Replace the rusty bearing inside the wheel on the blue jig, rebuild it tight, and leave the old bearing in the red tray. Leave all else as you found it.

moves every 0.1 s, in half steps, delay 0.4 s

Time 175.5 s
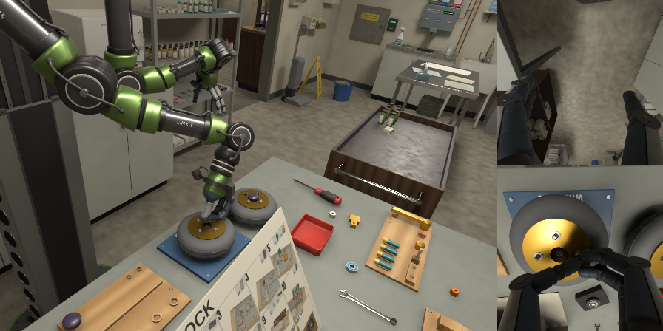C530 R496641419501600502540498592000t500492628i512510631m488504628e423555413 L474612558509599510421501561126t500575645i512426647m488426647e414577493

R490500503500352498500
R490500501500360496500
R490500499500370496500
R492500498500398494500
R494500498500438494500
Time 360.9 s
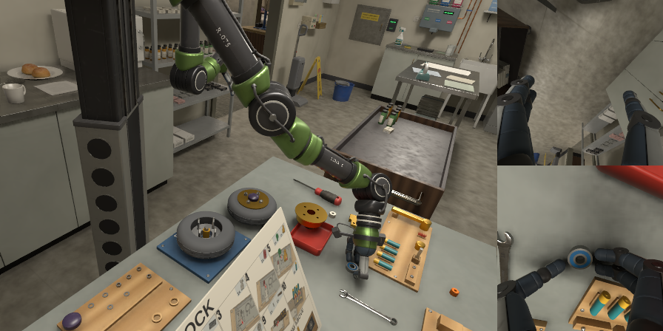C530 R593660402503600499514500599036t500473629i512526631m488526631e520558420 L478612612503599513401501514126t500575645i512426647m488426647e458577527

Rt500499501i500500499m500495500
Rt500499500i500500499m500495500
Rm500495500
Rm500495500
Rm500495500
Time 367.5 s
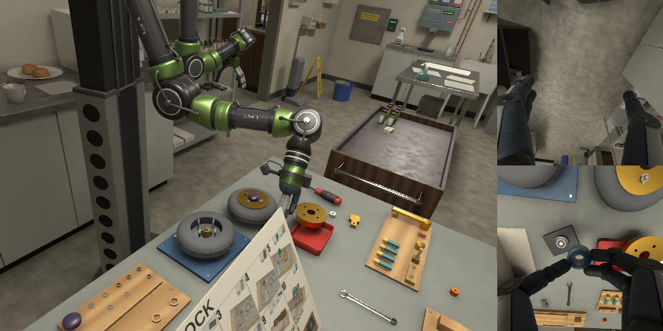C530 R539627413503600499538500592019t500479629i512520631m488511630e460571454 L492612647506599512408501540126t500575645i512426647m488426647e450577569

R375512491501496503500
R397518494499496502500
R423524496499496502500
R456528498499496502500
R480526498501496503500
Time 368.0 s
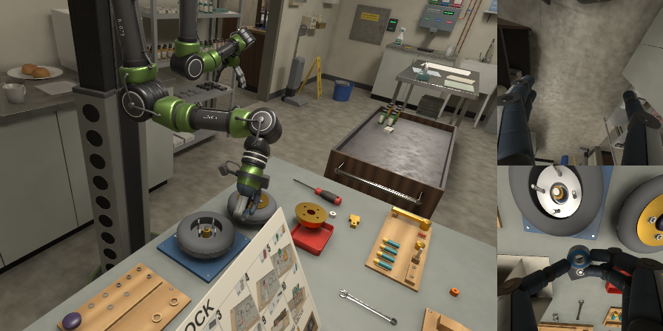C530 R512629411501600500535500594019t500479629i512520631m488511630e437577460 L492612646506599512408501540126t500575645i512426647m488426647e450577569

R494518498
hold
hold
hold
hold
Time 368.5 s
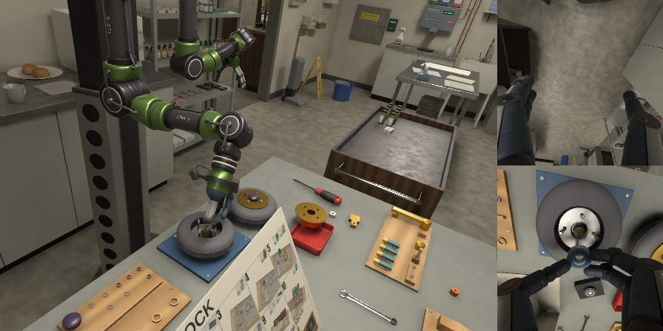C530 R497634410500600500532500595019t500479629i512520631m488511630e425578465 L492612647507599512408501540126t500575645i512426647m488426647e450577569

R490508505
R482518509i500494497m500498500
R475526513498500499500
R473526512
R478524510499500497500
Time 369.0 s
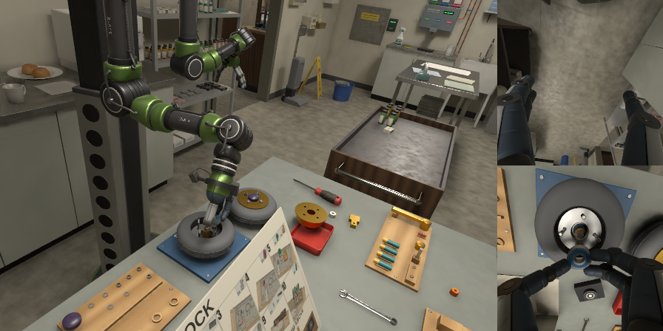C530 R497636410500600501532500595019t500479629i512520631m488511630e425578465 L492612647506599512408501540126t500575645i512426647m488426647e450577569

R485520506
R493514502
R498510499
R498506499
R498506499
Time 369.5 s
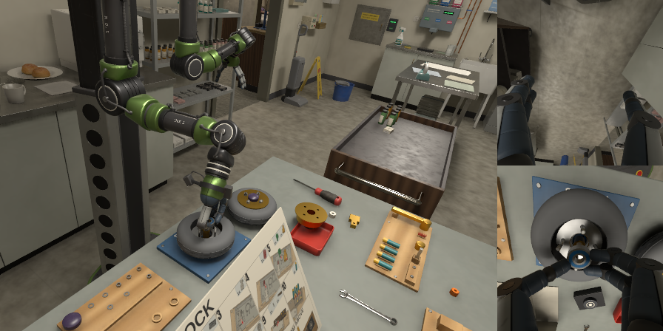C530 R493640412500600500532500595019t500479629i512520630m488511631e421577467 L492612647506599512408501540126t500575645i512426647m488426647e450577569

R498504499
hold
R500500500
hold
R497498501
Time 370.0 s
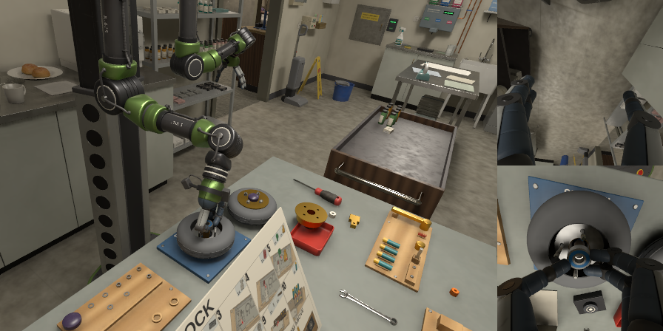C530 R492643413501600500532500595019t500479629i512520630m488511631e420577467 L492612647506599512408501540126t500575645i512426647m488426647e450577569

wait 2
R496500499
R498502499
hold
R498502499
R498502499
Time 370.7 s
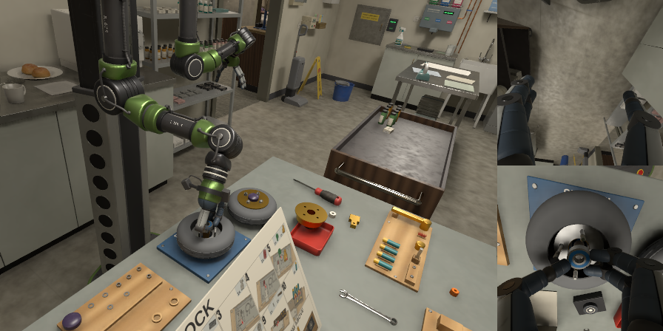C530 R492643413501600500532500595019t500479629i512520630m488511631e420577467 L492612647506599512408501540126t500575645i512426647m488426647e450577569

hold
hold
hold
R498502499
R498504499
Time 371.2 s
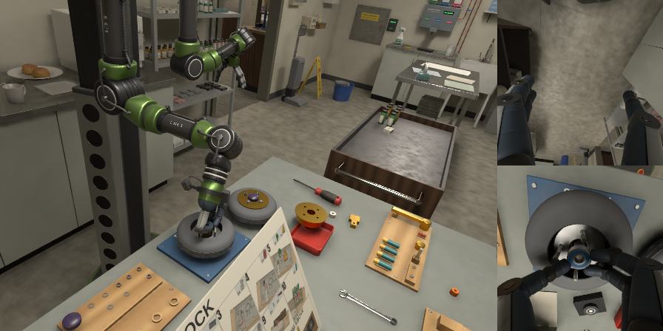C530 R492644413501600500532500595019t500479629i512520630m488511631e420577467 L492612647506599512408501540126t500575645i512426647m488426647e450577569

R498506499
R497506501t500504499i500495497m500497498
R497506501
hold
R498502499
Rt500506497
Ri500494498
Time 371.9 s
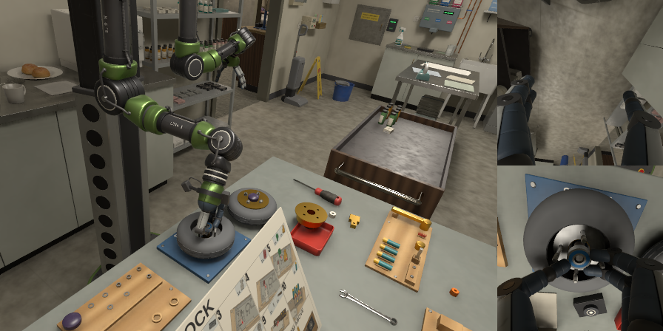C530 R492645413501600500532500595019t500479629i512520630m488511631e421577467 L492612647506599512408501540126t500575645i512426647m488426647e450577569

Rt500507497m500497499
Rt500503499i500497499m500499500
Rt500499500i500499500m500499500
Rt500498501i500501500m500502500
Rt500497500i500503500m500503500
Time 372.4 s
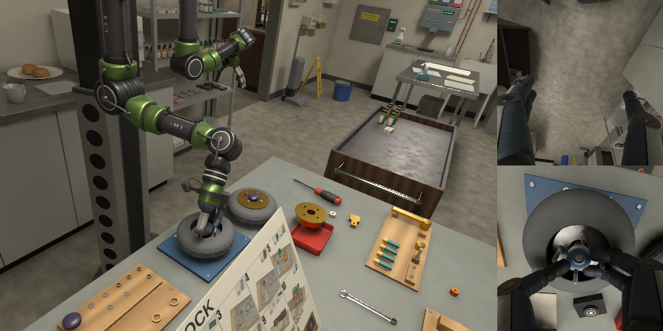C530 R492645413501600500532500595019t500479629i512520630m488511630e421577467 L492612647507599512408501540126t500575645i512426647m488426647e450577569

Rt500496500i500504500m500505500
Rt500494500i500508500m500513500
Rt500497500i500508500m500518500
Ri500505501m500519501
Ri500499501m500515501
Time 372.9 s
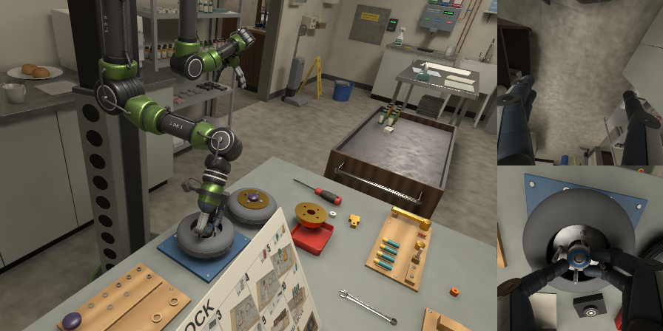C530 R492645413501600500532500595022t500477630i512521630m488511630e421577467 L492612647507599512408501540126t500575645i512426647m488426647e450577569

hold
hold
Rm500505502
R499500502
R499498502m500503503
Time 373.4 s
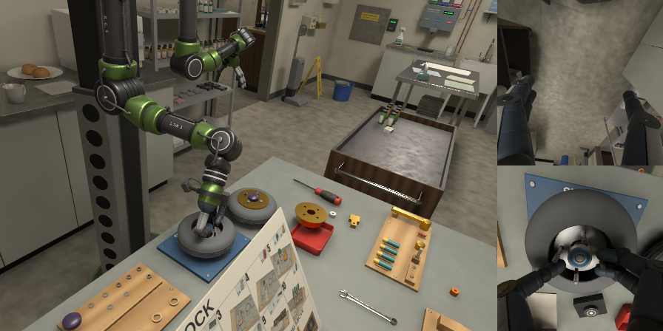C530 R492645412501600500532500595038t500472630i512528631m488528629e421577467 L492612647507599512408501540126t500575645i512426647m488426647e450577569

R499492502m500502503
R499484502m500501503
R497472501m500500502
R498458499m500497500
R498446499m500495499
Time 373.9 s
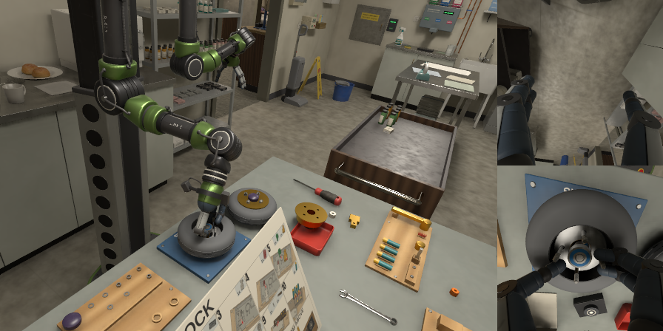C530 R492645412501600500532500595038t500472630i512526631m488530630e421577467 L492612647507599512408501540126t500575645i512426647m488426647e450577569

R498436499
R498444499m500497499
R497464501
hold
hold
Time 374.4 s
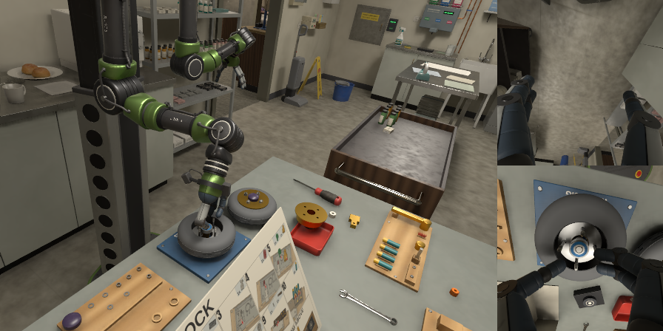C530 R492637413501600500532500595037t500472630i512526631m488528632e420577467 L492612647506599512408501539126t500575645i512426647m488426647e450577569

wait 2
Rt500494506i500506505m500505505
Rt500479515i500520514m500520514
Rt500463516i500537516m500537516
Rt500463510i500540510m500540510
hold
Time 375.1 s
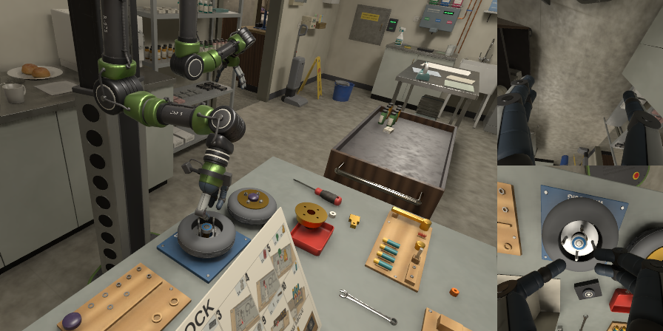C530 R492631413501600500532500595036t500472630i512526631m488527631e420577467 L492612647506599512408501540126t500575645i512426647m488426647e450577569

Rt500486499i500514499m500513499
hold
hold
R513500504500494500500t500504500i500496500m500496500
R532498512500488500500t500512500i500487500m500488500
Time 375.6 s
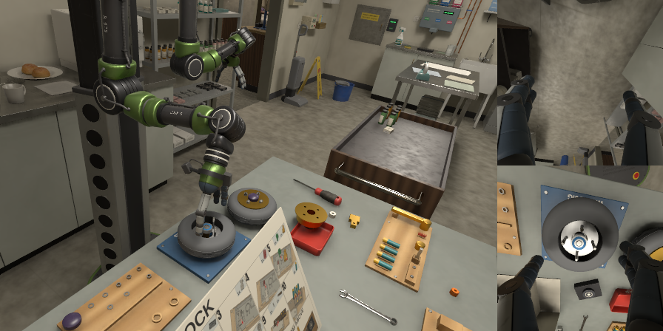C530 R492631413501600500532500595121t500431647i512570648m488570647e420577467 L492612647506599512408501540126t500575645i512426647m488426647e450577569

R561498524500480500500
R584498534500474500500t500510499i500490499m500490499
R606498543500468500500t500501500i500501500m500500499
R619498549500466500500t500505501i500497501m500496501
R626498552501466498500t500501500i500499500m500499500
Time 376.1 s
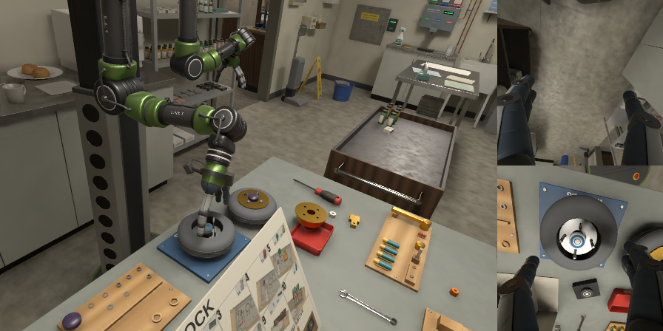C530 R494631414501600500529500596121t500430646i512569647m488569647e421577467 L492612647507599512408501540126t500575645i512426647m488426647e450577569

R627498554501468498500t500506500i500495500m500495500
R627496554501468498500t500508500i500493500m500493500
R628496552500466500500t500501499i500499499m500499499
R626496552500466500500t500501500i500499500m500498500
R626496552501466498500t500497500m500502500
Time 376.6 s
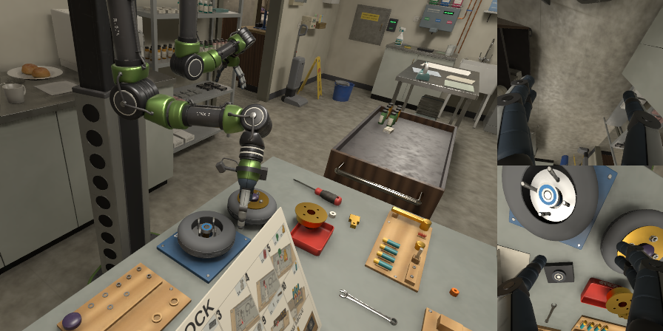C530 R517631422500600499507501600102t500440646i512560647m488559647e434577462 L492612647506599512408501540126t500575645i512426647m488426647e450577569

R626496552503468499500t500498500i500501500
R624498551503468499500
R608504544501468498500
R583512536501468498500
R549520522501472498500
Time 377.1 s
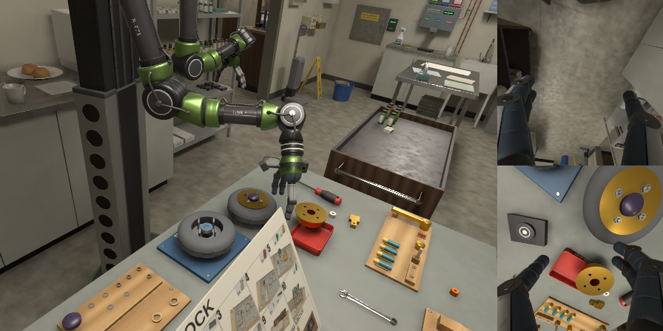C530 R545631434500600499482501598095t500444646i512557647m488556647e456573461 L492612647506599512408501540126t500575645i512426647m488426647e450577569

R523524512501478498500
R506520502501486498500
hold
hold
hold
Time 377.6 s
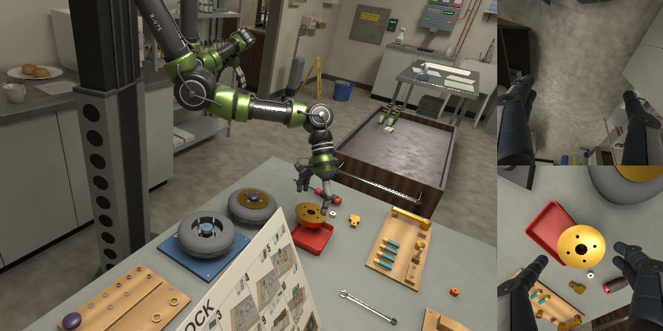C530 R566633443500600500460500592097t500442646i512557647m488557647e473565462 L492612647506599512408501540126t500575645i512426647m488426647e450577569

R498498499
hold
R498502499
R498512499
R498522499
R498530499
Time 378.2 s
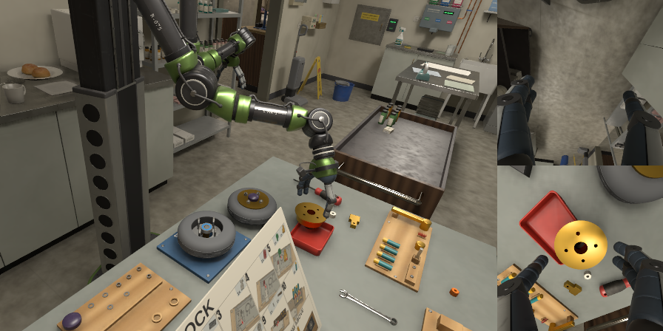C530 R568635443500600500454500589097t500442646i512557647m488557647e474565462 L492612647506599512408501540126t500575645i512426647m488426647e450577569

R497530501
R497524501
R496518499
R496512499500500500500
hold
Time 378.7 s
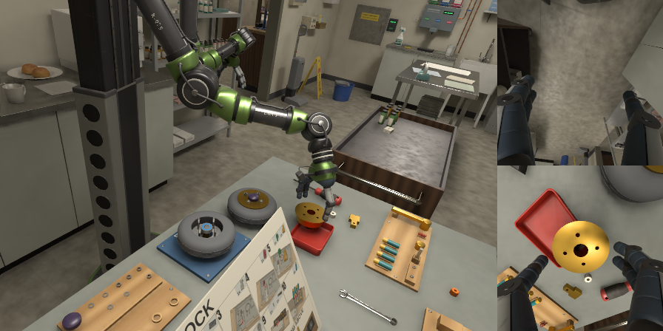C530 R568639443500600500454500589097t500442646i512557647m488557647e475564462 L492612647507599512408501540126t500575645i512426647m488426647e450577569

R498502499
hold
hold
hold
Rt500504500i500496500m500495500
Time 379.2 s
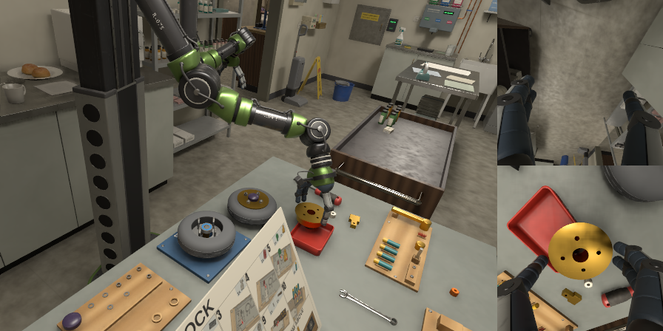C530 R567643443500600500454500589097t500442646i512557647m488557647e476564462 L492612647506599512408501540126t500575645i512426647m488426647e450577569

hold
Rt500504500i500496500
Rt500504500i500496500m500495500
Rt500504500i500496500m500495500
Rt500499500i500496500m500501500
Rt500506500i500496500m500496500
hold
Rt500507500i500496500m500495500
Rt500507500i500494500m500494500
R496500499t500507500i500493500m500492500
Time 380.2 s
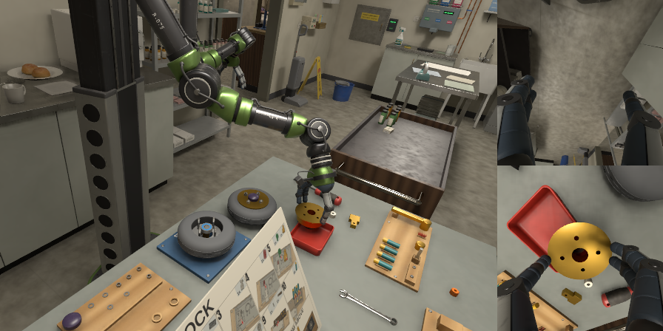C530 R568643444500600500454500589088t500446646i512551647m488552647e476563462 L492612647506599512408501540126t500575645i512426647m488426647e450577569

R496498499t500508500i500492500m500491500
R496496499t500509500i500492500m500491500
R498490499t500510499i500492500
R498484499t500511499i500491500m500490500
R498474499t500512499i500490500
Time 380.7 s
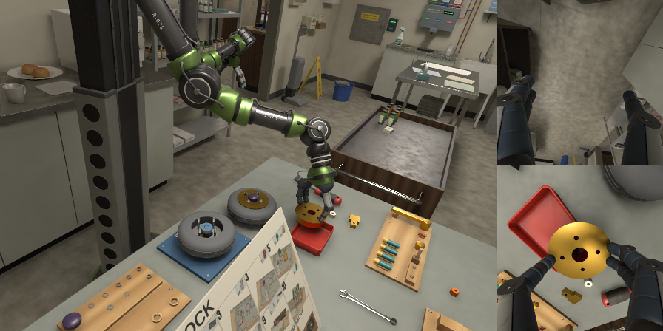C530 R568642444500600500454500589075t500454645i512547646m488546646e476563462 L492612647507599512408501540126t500575645i512426647m488426647e450577569

R498462499t500513499m500489500
R496450499
R496440499t500515499i500488499m500487499
R498432499
R498428499t500517498i500486499m500486499
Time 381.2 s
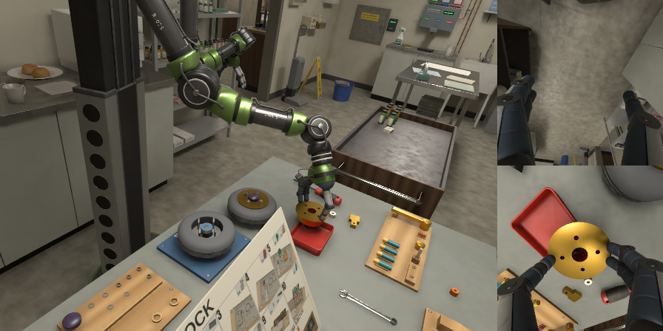C530 R568640443500600500454500589075t500454645i512547647m488546647e475564462 L492612647506599512408501540126t500575645i512426647m488426647e450577569

R498428499
R498440499t500518498i500485499m500484499
Rt500519498i500484499
Rt500520498i500483499m500483499
R496494499t500521497m500482498
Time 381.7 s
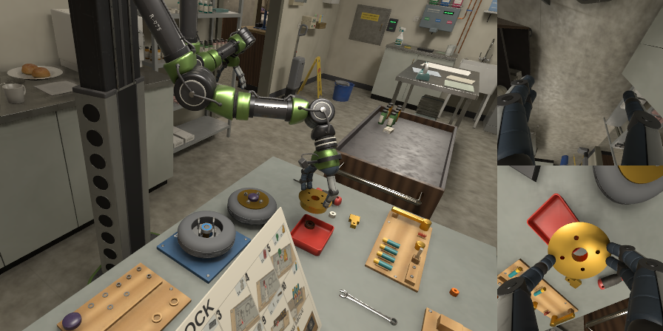C530 R568627443500600500454500589075t500454645i512547647m488546647e473565462 L492612647506599512408501539126t500575645i512426647m488426647e450577569

Rt500522497i500482498m500481498
hold
Rt500524496i500480498m500480498
B494496500
Rt500526496i500479498m500478498 B485490500
R494496498 B474482500
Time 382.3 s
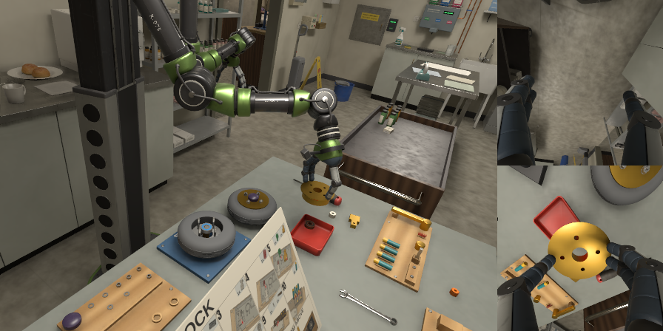C530 R567621443500600500454500589075t500454645i512547647m488546647e473565462 L492612647506599512408501540126t500575645i512426647m488426647e450577569

Rt500528495i500477497m500477497 B464476500
B455470499
Rt500529495i500476497m500475497 B450466499
Rt500530494i500475497 B447463499
Rt500531494i500474497m500474497 B446463500
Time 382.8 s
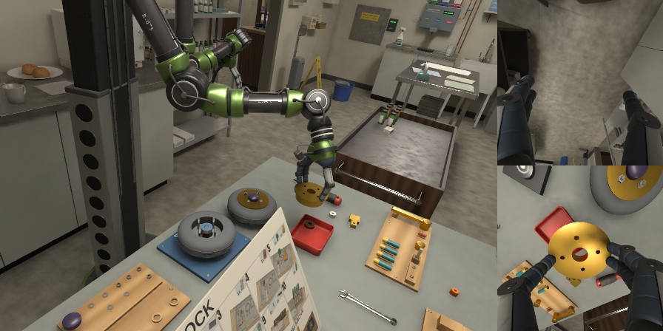C530 R560622441500600500454500589075t500454645i512547647m488546647e466566460 L485613644506599512408501539126t500575645i512426647m488426647e444577567

Rt500532493m500473496 B448465500
Rt500533493i500473496m500472496 B452468499
B458472499
Rt500535492i500471496m500471495 B466477499
B477484500
